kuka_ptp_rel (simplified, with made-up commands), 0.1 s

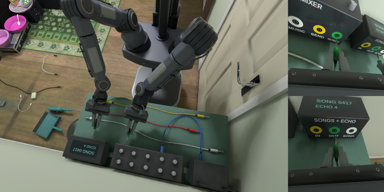R joints -1 41 -1 105 45 -25 113, 626 -219 60, 76 -9 -65, 4 -98 17, 13. L joints -22 55 6 96 51 -31 147, 621 -41 60, 78 -19 -60, 4 -94 34, 13. Torso joints 486. Base. Camera 752 93 859, -38 -12 -92, -23 97 -4

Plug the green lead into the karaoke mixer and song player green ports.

R: PTP_REL {A1 -0.16, A2 0.20, A3 -0.16, A4 -0.40, A5 0.30, A6 0.19, A7 -0.23}
R: GRIP(0.0)
L: PTP_REL {A1 0.04, A2 0.02, A3 -0.04, A4 -0.13, A5 0.03, A6 0.12, A7 -0.09}
L: GRIP(0.0)
